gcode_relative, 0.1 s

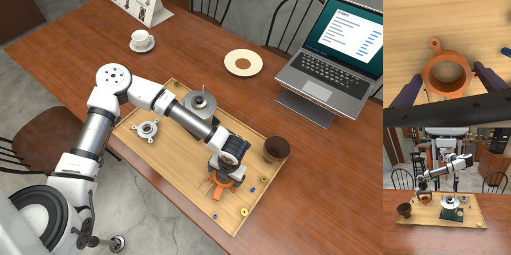R 639 -169 765, -1 0 -100, 13 -99 0, 98. Base. Camera 385 -250 1537, 38 34 -86, 64 -77 -2

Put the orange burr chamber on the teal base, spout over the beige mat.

G4 P0
